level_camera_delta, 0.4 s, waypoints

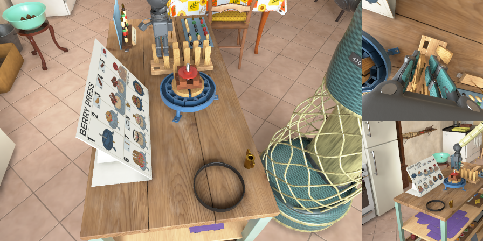R -90 609 894, 0 100 0, -12 0 99, 25. Base. Camera 726, -1 77 64, 100 1 0

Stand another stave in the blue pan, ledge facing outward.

R500500500500500500475 B500500500
